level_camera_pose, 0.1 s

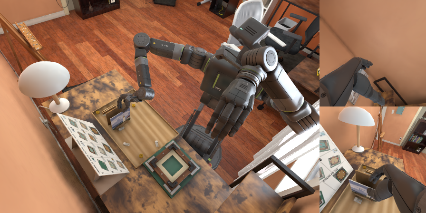R -147 970 677, -32 90 -29, -67 0 75, 18, tips 15 30 124, 23 63 126, 6 63 125, -10 40 66, -21 39 60. L 185 435 267, -33 81 -49, 45 59 67, 96, tips 15 12 123, 21 -106 124, 4 -106 125, -13 -107 122, -28 -104 102. Base. Camera 1145, 7 81 59, 100 -8 0
R463742419468590471433500575018t500500500i500500500m500500500r500500500l500500500 L546609317467581451545559567096t500500500i500500500m500500500r500500500l500500500 B500500500

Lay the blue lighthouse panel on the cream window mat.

R463746419468590471433500575019t500499500
